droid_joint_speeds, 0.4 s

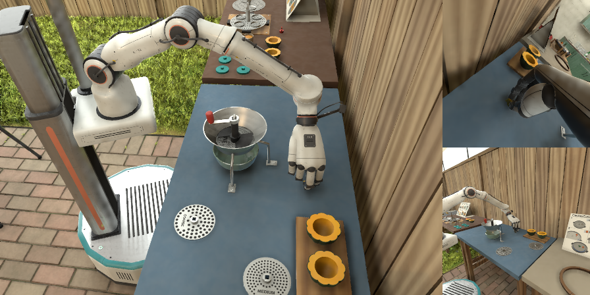R joints 29 57 64 -63 69 82, 645 -470 30, -1 0 -100, -28 -96 1, 0, tips 21 55 176, 34 75 178, 9 76 178, -14 57 85, -30 57 77. Torso joints 497. Base. Camera 242 -1134 923, 13 70 -70, 97 -23 -6

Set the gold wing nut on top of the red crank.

[0.02, -0.27, 0.23, 0.05, -0.17, -0.17, 1.00, 0.000, 0.004, -0.002, 0.000, 0.000, 0.000, 0.000, 0.000, 0.000, -0.002, 0.002, -0.006, -0.001, 0.003, -0.007, 0.000, 0.000, 0.000, 0.000]
